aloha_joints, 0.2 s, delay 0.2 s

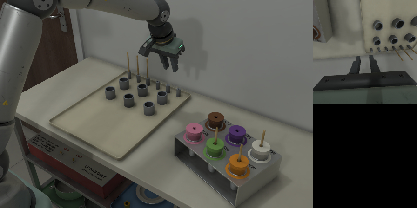R joints 6 28 -5 88 8 45 -15, 659 -92 206, 34 0 -94, 0 100 0, 25. Torso joints 506. Base. Camera -154 -628 735, 66 49 -57, 58 -81 -2
[0.111, 0.481, -0.083, 1.536, 0.146, 0.786, -0.266, 0.23, 0.506, 0.000, 0.000, 0.000]

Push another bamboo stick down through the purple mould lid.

[-0.042, 0.607, -0.097, 1.363, 0.096, 0.823, -0.084, 0.23, 0.506, 0.000, 0.000, 0.000]
